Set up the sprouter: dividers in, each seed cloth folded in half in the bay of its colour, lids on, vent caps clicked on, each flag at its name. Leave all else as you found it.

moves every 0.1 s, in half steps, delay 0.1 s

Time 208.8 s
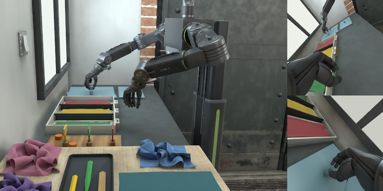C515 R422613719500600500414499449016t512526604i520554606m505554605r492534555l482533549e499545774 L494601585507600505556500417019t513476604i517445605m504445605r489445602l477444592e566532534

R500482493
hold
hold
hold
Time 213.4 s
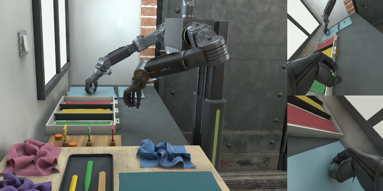C515 R423622720499600505420503440014t513526604i520553605m505553605r492534549l482533544e497548772 L494601585507600505556500417019t513476604i517445605m504445605r489445602l477444592e566532534

R502490501496502499500
R502490501496504499500r500501499l500501499
R502490501496504499500
R502488501496504499500
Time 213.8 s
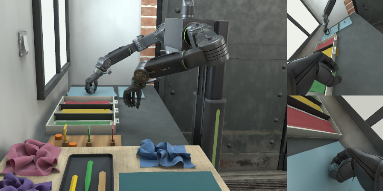C515 R423621720500600503419502441014t513526604i520553605m506552605r492535547l482535543e498548772 L494601585507600505556500417019t513476604i517445605m504445605r489445602l477444592e566532534

R502488501496504499500
R502488501497504500500
R502490501497504500500
hold
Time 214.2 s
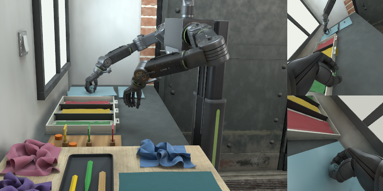C515 R423619720500600501418501443015t513526604i520553605m506552605r492535547l482535543e498547773 L494601585507600505556500417019t513476604i517445605m504445605r489445602l477444592e566532534

hold
hold
hold
hold
R503496500
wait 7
R502494497
R502490494499502502500
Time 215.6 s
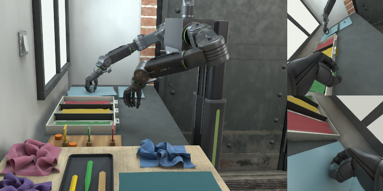C515 R423619720500600500417500444015t513526604i520553605m506552605r492535547l482535543e498547773 L494601585507600505556500417019t513476604i517445605m504445605r489445602l477444592e566532534

R501482491
R501478491499504502500
R501474488499504502500
R500470486499506502500
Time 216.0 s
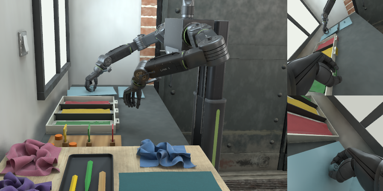C515 R423617719499600500417499445015t513526604i520553605m506552605r492535547l482535543e498546773 L494601585507600505556500417019t513476604i517445605m504445605r489445602l477444592e566532534

R500468483
R499468480500506503500
R502476472
R504484463499504502500
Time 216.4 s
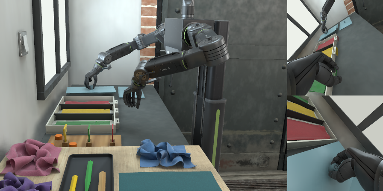C515 R422612717499600500415499447015t513526604i520553605m506552605r492535547l482535543e498545774 L494601585507600505556500417019t513476604i517445605m504445605r489445602l477444592e566532534

R505490452500504500500
R505494445
R506496440500504500500
R507496439
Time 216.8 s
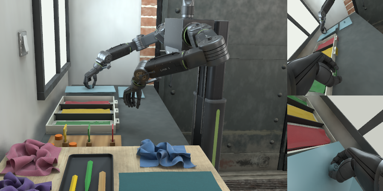C515 R423610709498600500414498449014t513526604i520553605m506552605r492535547l482535543e496548771 L494601585507600505556500417019t513476604i517445605m504445605r489445602l477444592e566532534

R507496439499504502500
R508496437
R508498437500504500500
R508498437
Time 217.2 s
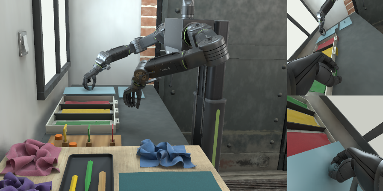C515 R423610699498600500413498451015t513526604i520553605m506552605r492535547l482535543e493552767 L494601585507600505556500417019t513476604i517445605m504445605r489445602l477444592e566532534

R507498439500504500500e475522463
R507496439e475520463
R507496439499504502500e474520460
R507496439
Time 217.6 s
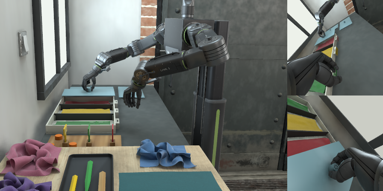C515 R424610688498600500412498453014t513526604i520553605m506552605r492535547l482535543e489556761 L494601585507600505556500417019t513476604i517445605m504445605r489445602l477444592e566532534

R508498440500504500500
R507498441
R505498447
R506498453500502500500
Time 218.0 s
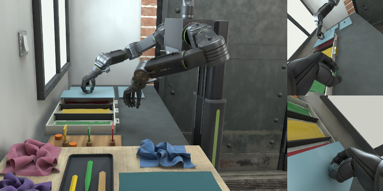C515 R425610678498600500411498455014t513526604i520553605m506552605r492535547l482535543e485560754 L494601585507600505556500417019t513476604i517445605m504445605r489445602l477444592e566532534

R506500460
R505502465
R504502471
R505504476
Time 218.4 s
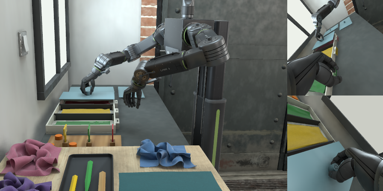C515 R426610671498600500410499455014t513526604i520553605m506552605r492535547l482535543e483563748 L494601585507600505556500417019t513476604i517445605m504445605r489445602l477444592e566532534

R504502483
R504502488
R503500492
Rt501516494i499494498m499491496r499501500
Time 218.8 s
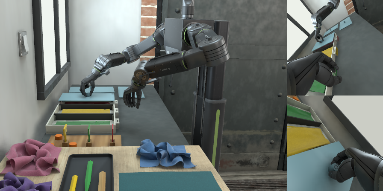C515 R426611667498600500411498455014t513526604i520553605m506552605r492535547l482535543e482564745 L494601585507600505556500417019t513476604i517445605m504445605r489445602l477444592e566532534

hold
hold
Rt501518494i499493498m500490496
Ri499492497m500489495
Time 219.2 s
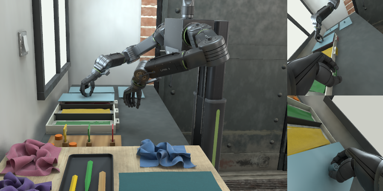C515 R426611666498600500411498455014t513526604i520553605m505553605r491536547l482535543e482564745 L494601585507600505556500417019t513476604i517445605m504445605r489445602l477444592e566532534

Rt501519493
R502498504t501518494i499492498
hold
Rt501517494i499493498m499490495
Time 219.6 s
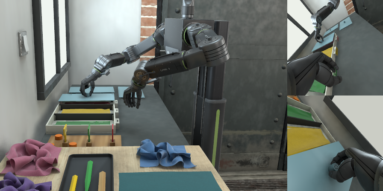C515 R426611666498600500411498455014t513526604i520553605m506553605r491536547l482535543e482564745 L494601585507600505556500417019t513476604i517445605m504445605r489445602l477444592e566532534

Rt501516495i499494498
Rt500514495i499495498m499491496
Rt500513496
R502498501i499496499m500492497
